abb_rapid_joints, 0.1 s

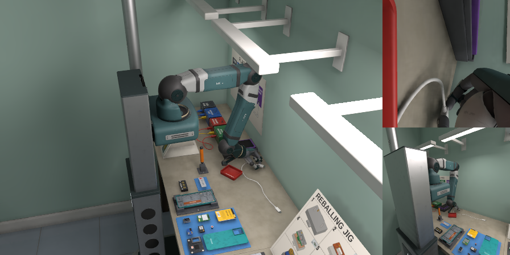R joints -7 82 120 -80 -61, 480 31 7, 58 -46 -67, 62 79 0, 3, tips 17 33 107, 19 60 108, 6 43 65. Torso joints 810. Base. Camera -161 -1259 1095, 19 83 -52, 97 -24 -3
MoveAbsJ [-7.2,82.5,120.2,-80.2,-61.4], vmax, fine, tool0;
g_MoveTo 3.4;
Set_thumb [17.3,33.3,106.8];
Set_index [18.6,59.9,107.6];
Set_middle [6.4,43.5,64.8];
Set_torso [809.9];
Set_base [0.0,0.0,0.0];

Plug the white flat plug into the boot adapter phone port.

MoveAbsJ [-9.7,76.6,125.1,-79.1,-60.6], vmax, fine, tool0;
g_MoveTo 0.0;
Set_thumb [19.3,52.3,94.8];
Set_index [21.6,42.9,96.6];
Set_middle [6.4,44.5,63.1];
Set_base [0.1,0.0,0.0];
